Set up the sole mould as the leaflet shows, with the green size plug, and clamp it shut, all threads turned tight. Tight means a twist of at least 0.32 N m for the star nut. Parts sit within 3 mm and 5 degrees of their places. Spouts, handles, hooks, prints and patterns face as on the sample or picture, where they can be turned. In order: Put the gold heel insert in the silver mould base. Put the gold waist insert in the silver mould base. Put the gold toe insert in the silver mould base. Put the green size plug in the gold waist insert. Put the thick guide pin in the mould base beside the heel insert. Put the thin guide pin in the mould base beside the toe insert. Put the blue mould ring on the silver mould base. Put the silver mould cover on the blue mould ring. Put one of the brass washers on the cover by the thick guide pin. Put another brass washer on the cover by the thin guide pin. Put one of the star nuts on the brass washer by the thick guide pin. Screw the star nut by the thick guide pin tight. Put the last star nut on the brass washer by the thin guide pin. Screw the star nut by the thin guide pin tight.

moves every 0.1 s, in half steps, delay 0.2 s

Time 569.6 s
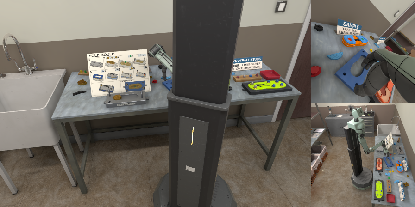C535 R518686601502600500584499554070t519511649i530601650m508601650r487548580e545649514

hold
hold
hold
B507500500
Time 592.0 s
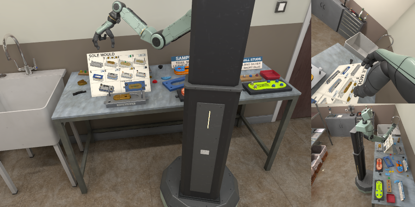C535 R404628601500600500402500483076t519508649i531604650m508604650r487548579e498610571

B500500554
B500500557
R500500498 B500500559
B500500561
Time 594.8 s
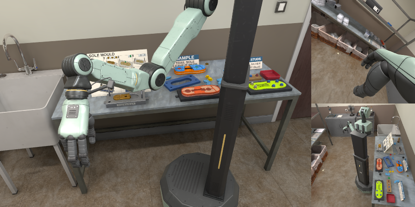C535 R446628365500600500500500400076t519508649i531604650m508604650r487548579e491610452

B500500550
B500500547
B500500544
R498500502 B500500542
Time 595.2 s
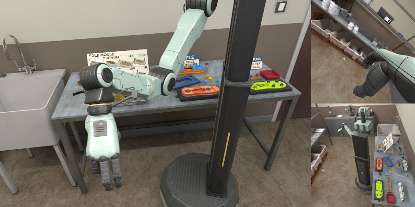C535 R470628348500600500516500401076t519508649i531604650m508604650r487548579e501610442

B500500538
B500500535
B500500531
B500500528
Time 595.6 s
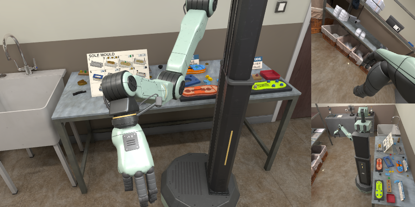C535 R489628338500600500528500404076t519508649i531604650m508604650r487548579e509610435

B500500524
B500500521
B500500517
R498498502 B500500513
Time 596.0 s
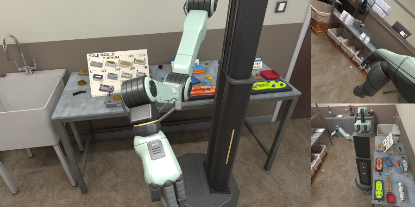C535 R503628332500600500535500406076t519508649i531604650m508604650r487548579e515610431

B500500509
B500500506
B501500503
R500500500 B506500500
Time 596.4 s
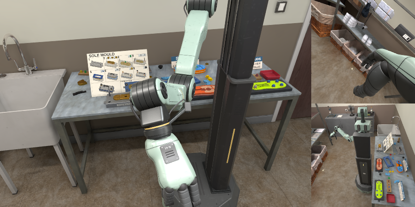C535 R508628331500600500538500407076t519508649i531604650m508604650r487548579e517610429

B515500499
B526500500
B536500500
B544500500
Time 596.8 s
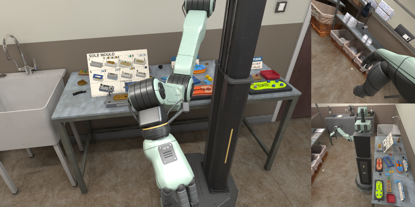C535 R503628330499600500538500407076t519508649i531604650m508604650r487548579e511610429

B550500500
B554500500
B557500500
B558500500
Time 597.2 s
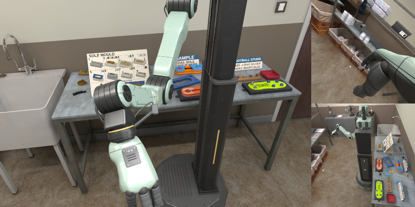C535 R481628329500600500538500407076t519508649i531604650m508604650r487548579e490610427

B557500500
B554500500
B550500500
B543500500
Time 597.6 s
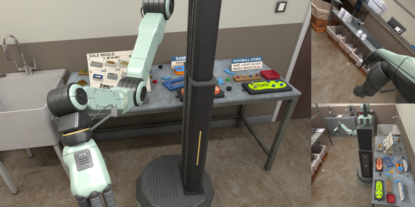C535 R455628327500600500538500407076t519508649i531604650m508604650r487548579e465610425

B535500501
B525500501
B516500500
B506500498
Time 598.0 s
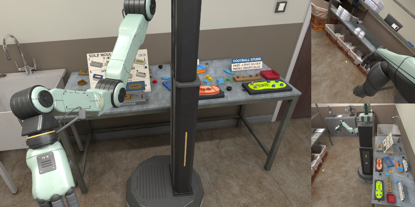C535 R439628326500600500538500408076t519508649i531604650m508604650r487548579e449610424

B500500490
B499500475
R498498502 B500500461
R492500503 B500500453
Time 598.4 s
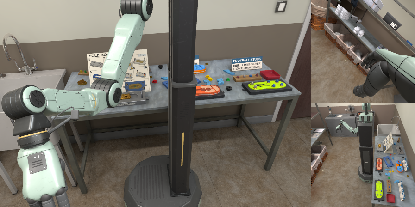C535 R433628328500600500535500406076t519508649i531604650m508604650r487548579e445610426

R492502503 B500500452
B500500459
B500500472
R506498498 B500500487
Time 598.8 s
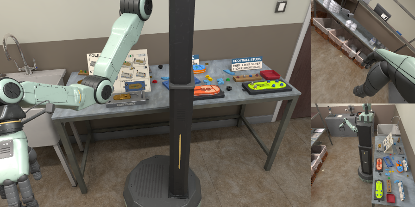C535 R408628338500600500522500402076t519508649i531604650m508604650r487548579e434610434

R504500498
R502500498
hold
hold
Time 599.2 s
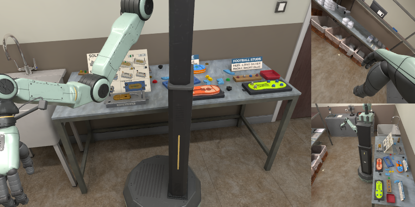C535 R405628340500600500519500402076t519508649i531604650m508604650r487548579e433610435

hold
R497502516500504500500t500497500i500503500m500502500
R493508534500510500500
R488514556500516500500t500498500i500502500m500502500
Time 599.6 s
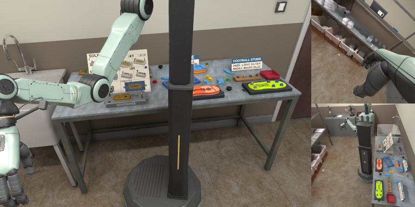C535 R405628341500600500518500402078t519508649i531605650m508605650r487548579e433611436

R485516577500522500500
R481520593500526502500
R479524601502530502500
R478526605502532500500
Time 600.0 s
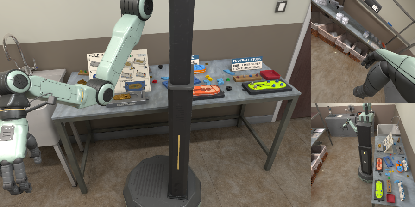C535 R401632357499600499503499400081t519506649i531606650m508606650r487548579e436623447

R478524605502530500500
R478524605502530500500
R478524605502530502500
R478524605504530502500
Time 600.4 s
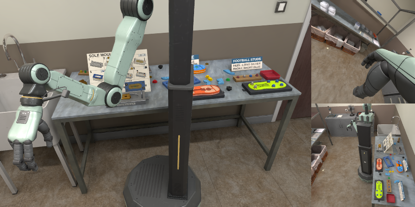C535 R397637380498600499479499402081t519506649i531606650m508606650r487548579e440635463

R478524605504530500500
R478526605502530500500
R478526603502530502500
R478524605504532502500
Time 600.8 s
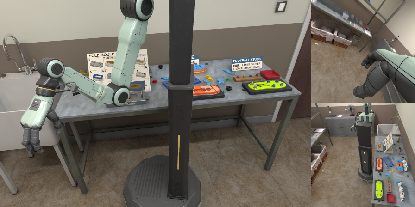C535 R392643403498600500457499410081t519506649i531606650m508606650r487548579e447643477

R478524605504532500500
R478526605504530500500
R478526605502530500500
R478524603502532502500
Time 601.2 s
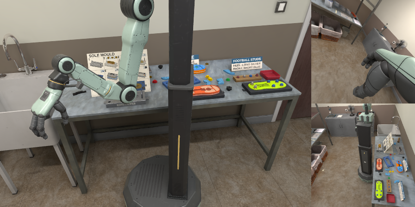C535 R387648426497600501437499422081t519506649i531606650m508606650r487548579e455648490

R476524603504532502500
R476524605504530502500
R478526605504530500500
R478526605504532500500
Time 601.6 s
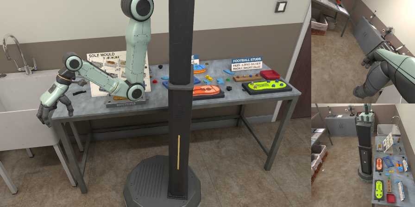C535 R382653449497600503421499439081t519506649i531606650m508606650r487548579e464651500

R476524605504532502500
R476524605502530502500
R478526605502530500500
R476526605504532500500
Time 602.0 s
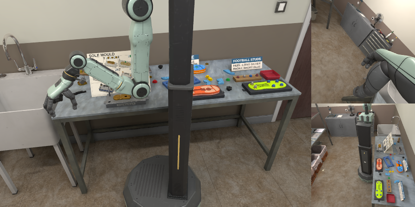C535 R378658472498600504409500459081t519506649i531606650m508606650r487548579e471652505

R476526603504532502500
R476524603504530502500
R478524605504530500500
R476526605504532500500
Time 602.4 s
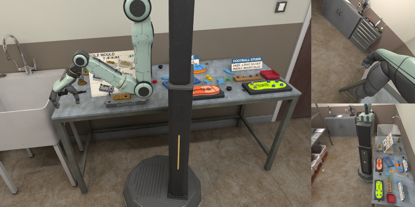C535 R373664494499600505402500481081t519506649i531606650m508606650r487548579e475652506

R476526605504532500500
R476524605504532500500
R476524607504530502500
R476524607504530502500
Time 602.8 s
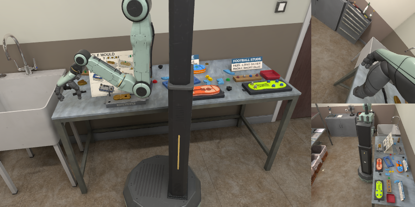C535 R368669517501600506400501505081t519506649i531606650m508606650r487548579e473652506

R476524605504532500500
R476524605504532500500
R476524605504530500500
R476524605504530500500
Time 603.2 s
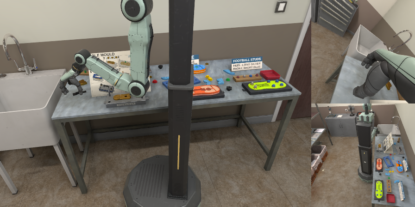C535 R363674540503600507404500528081t519506649i531606650m508606650r487548579e467651508

R476524607504532500500
R476524607504532500500
R476524607502530500500
R476524607502530500500
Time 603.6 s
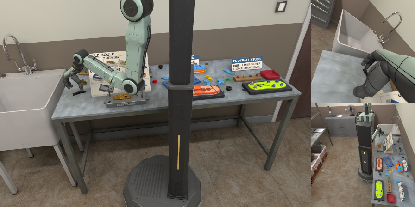C535 R358679563505600507413501549081t519506649i531606650m508606650r487548579e458650514

R476524607504532500500
R476524607504532500500
R476524605504530500500
R476522607504530500500
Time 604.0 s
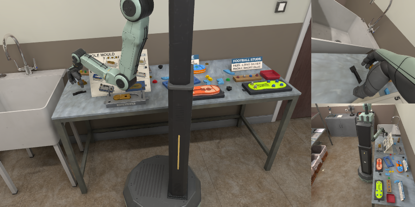C535 R353685586507600506427501568081t519506649i531606650m508606650r487548579e447646523

R476522605504532500500
R476522601504530500500
R477522597502528500500
R481522589502526500500
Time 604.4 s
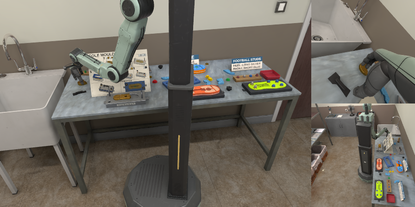C535 R349690609510599505445501583081t519506649i531606650m508606650r487548579e434639534

R483520579504522500500
R486520561502516500500
R489520540502512500500
R495516520
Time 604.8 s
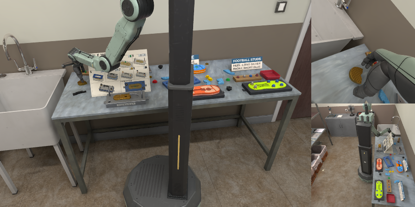C535 R345695626511599504459501591081t519506649i531606650m508606650r487548579e423628546

R498508506
hold
hold
hold
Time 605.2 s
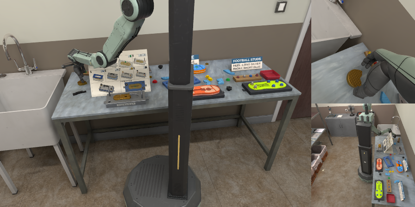C535 R345697629512599504462500592081t519506649i531606650m508606650r487548579e421625548

R498506498
R496512496
R496520496
R498526498500500502500
R500526500
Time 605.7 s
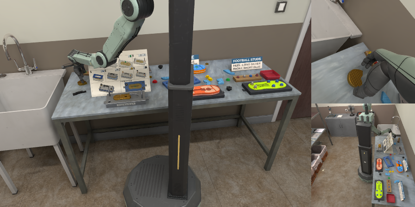C535 R344699628512599505462500592081t519506649i531606650m508606650r487548579e420624548

R502518500
hold
R500502500
R500500500
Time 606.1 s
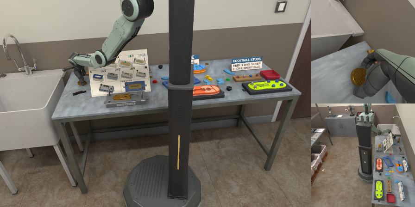C535 R344704628511599504462500592081t519506649i531606650m508606650r487548579e420624548

hold
Rt500502500i500498500m500498500
Rt500506500i500495500m500495500
hold
Rt500505500i500495500m500495500
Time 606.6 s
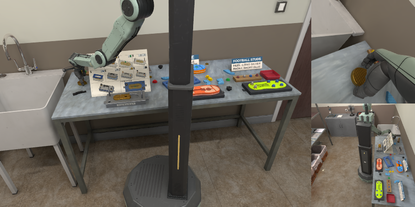C535 R344704628511599504462500592079t519507649i531605650m508605650r487548579e420624549

Rt500504500i500495500m500495500
Rt500504500i500495500m500495500
Rt500499500i500495500m500495500
Ri500495500m500500499
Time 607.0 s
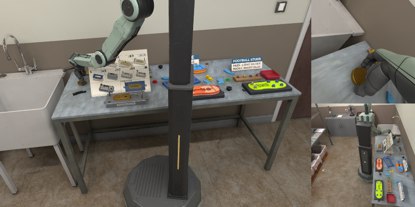C535 R344704628511599504462500592067t520512649i531599650m508599650r487548579e420624549

Ri500495500
Ri500495500m500501500
Ri500495500
Ri500495500
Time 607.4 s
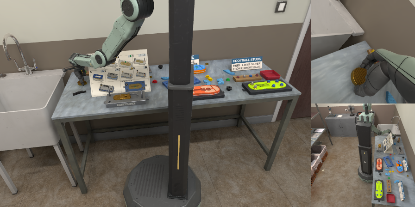C535 R344704628511599504462500592066t519511649i531592650m508599649r487548579e420624549

Rt500507500i500498500m500497500
Rt501519499i499493499m500492499r500500497
Rt502531496i499488497m499487497r500500496
Rt502532495i499485497m499486497
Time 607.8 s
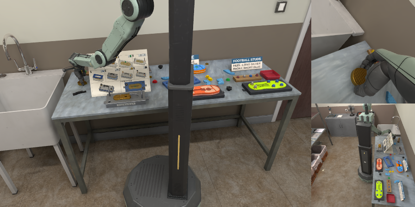C535 R344704628511599504462500592062t519513649i531590650m508597650r487548579e420624549

Rt502533494i498483496m500484496r500500497
Rt502532494r500500497
Rr500500497
Rr500501497
Rr500501497
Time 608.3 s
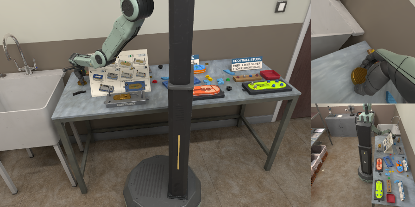C535 R344704628511599504462500592059t520515649i531589650m508597650r487548574e420624549

R500498500
R500486500r500501497
R500472496
R501460482500492500500
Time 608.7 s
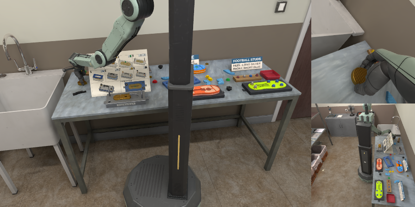C535 R344704628511599504462500592059t520515649i531590650m508597650r487549570e420624548

R505452466500484500500r500502499
R508452454500480500500
R510456442500474500500
R512460434498470498500
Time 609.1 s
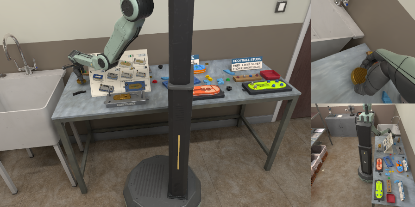C535 R345696623510599505455500589059t520515649i531589650m508597650r487551568e426632542

R511458428498466498500
R511456422498464498500
R515458419498464498500
R515460419498464498500
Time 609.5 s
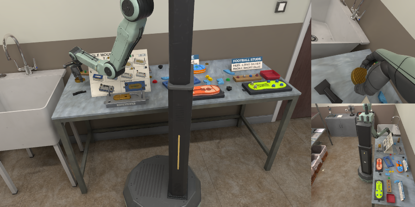C535 R347687608510599508435501576059t520515649i531589650m508597650r487552568e436640533

R513460419498464498500
R511460422498464498500
R512464430498468498500
R510470442498472500500
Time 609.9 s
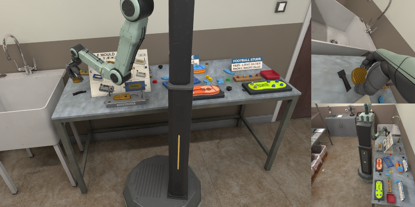C535 R351678591508599510417501556059t520515649i531589650m508597650r487552568e444645526

R507478458498480500500
R505484472498488498500
R502490488498494498500
R500496498
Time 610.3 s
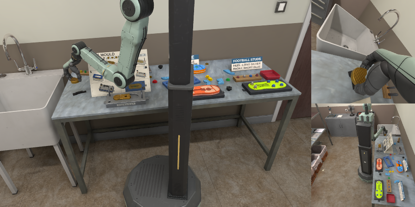C535 R353673579506599511408502539059t520515649i531589650m508597650r487552568e447646523

hold
hold
hold
B495500500
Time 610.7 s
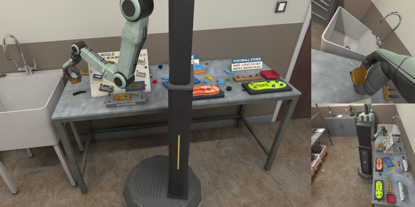C535 R353673578507599511408502538059t520515649i531589650m508597650r487552568e447646523

B487500499
B478500499
B470500499
B462500499
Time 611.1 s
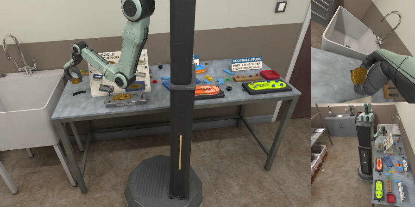C535 R357673578507599511408503538059t520515649i531589650m508597650r487552568e452646523

B456500499
B451500499
Rt500532494i499483497m499484497 B446500499
B442500499
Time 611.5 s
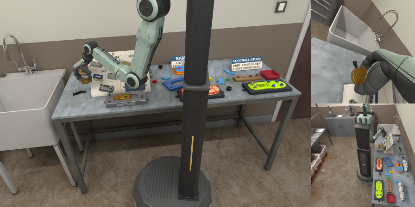C535 R377673576507599511408503538059t520515649i531589650m508597650r487552568e471646520

B440500499
B439500498
B439500498
B441500499
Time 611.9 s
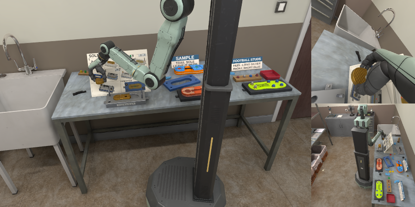C535 R403673573507599511408502539059t519515649i531589650m508597650r487552568e497646517

B444500499
B448500499
B453500499
B459500499
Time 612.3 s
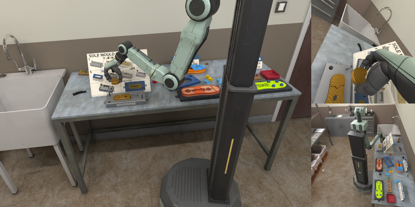C535 R428673570507599511408502539059t519515649i531589650m508597650r487552568e522646514

B466500499
B474500499
B482500499
Rt502532494 B490500500
